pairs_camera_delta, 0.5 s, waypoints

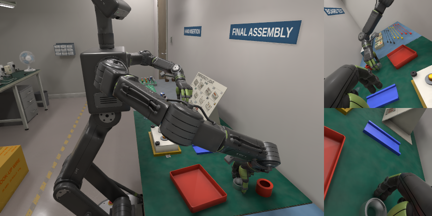R 297 283 753, 1 93 36, 1 -36 93, 60, tips 15 9 125, 23 84 126, 7 84 125, -10 40 66, -21 39 59. L 109 -26 1091, 0 100 1, -30 -1 95, 57, tips 15 -11 125, 24 -83 125, 6 -83 125, -10 -40 66, -21 -39 60. Base. Camera 564, -1 -93 -37

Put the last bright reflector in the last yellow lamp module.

R: position x=+0 y=+1 z=+1 grip=-18 thumb thumb_x=+0 thumb_y=+9 thumb_z=+0 index index_x=+0 index_y=-10 index_z=+0 middle middle_x=+0 middle_y=-10 middle_z=+0 ring ring_x=+0 ring_y=+1 ring_z=+0 little little_x=+0 little_y=+0 little_z=+0 | L: position x=+0 y=+0 z=+0 grip=+1 thumb thumb_x=+0 thumb_y=+0 thumb_z=+0 index index_x=+0 index_y=-1 index_z=+0 middle middle_x=+0 middle_y=+0 middle_z=+0 ring ring_x=+0 ring_y=+0 ring_z=-1 little little_x=+0 little_y=+0 little_z=+0 | base forward=+0 left=+0 turn_left=+0.0
